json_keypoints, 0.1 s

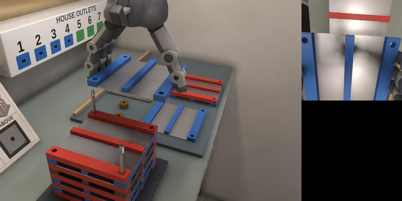R 570 139 233, 2 0 -100, 97 25 2, 152, tips 0 -98 173, 30 82 178, 0 81 178, -30 81 179. Base. Camera 270 530 462, 47 -72 -51, -82 -57 4
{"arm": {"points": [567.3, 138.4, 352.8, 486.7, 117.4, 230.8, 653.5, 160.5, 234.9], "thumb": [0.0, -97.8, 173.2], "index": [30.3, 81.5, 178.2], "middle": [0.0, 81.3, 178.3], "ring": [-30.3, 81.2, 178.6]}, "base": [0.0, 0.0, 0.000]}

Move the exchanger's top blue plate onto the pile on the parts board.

{"arm": {"points": [570.1, 89.1, 351.7, 494.6, 69.2, 230.2, 650.4, 109.0, 233.3], "thumb": [0.0, -58.0, 185.3], "index": [30.3, 58.5, 182.0], "middle": [0.0, 58.4, 182.0], "ring": [-30.3, 59.3, 182.3]}}
